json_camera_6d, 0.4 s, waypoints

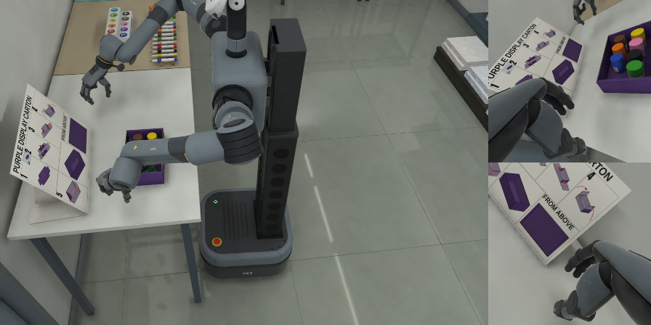R -581 -262 1621, -1 65 76, -86 39 -34, 52, tips 17 12 124, 27 81 125, 6 81 125, -13 40 66. L -393 96 1275, -3 65 76, 77 50 -39, 52, tips 16 -12 124, 27 -81 125, 6 -81 124, -13 -40 66. Base. Camera 1989, 2 -65 -76
{"right": {"position": [-0.581, -0.262, 1.621], "rotation": [0.515, 0.657, -0.551, -0.857, 0.385, -0.342], "gripper": 0.052, "thumb": [0.017, 0.012, 0.124], "index": [0.027, 0.081, 0.125], "middle": [0.006, 0.081, 0.125], "ring": [-0.013, 0.040, 0.066]}, "left": {"position": [-0.393, 0.096, 1.275], "rotation": [0.632, -0.577, 0.517, 0.774, 0.499, -0.389], "gripper": 0.052, "thumb": [0.016, -0.012, 0.124], "index": [0.027, -0.081, 0.125], "middle": [0.006, -0.081, 0.124], "ring": [-0.013, -0.040, 0.066]}, "base": [0.000, 0.000, 0.000]}

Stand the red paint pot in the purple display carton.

{"right": {"position": [-0.727, -0.249, 1.609], "rotation": [0.375, 0.712, -0.594, -0.927, 0.276, -0.254], "gripper": 0.052, "thumb": [0.016, 0.012, 0.124], "index": [0.027, 0.081, 0.125], "middle": [0.006, 0.081, 0.125], "ring": [-0.013, 0.040, 0.066]}, "left": {"position": [-0.393, 0.096, 1.275], "rotation": [0.632, -0.578, 0.516, 0.774, 0.499, -0.389], "gripper": 0.052, "thumb": [0.017, -0.012, 0.124], "index": [0.027, -0.081, 0.125], "middle": [0.006, -0.081, 0.124], "ring": [-0.013, -0.040, 0.066]}, "base": [0.000, 0.000, 0.000]}
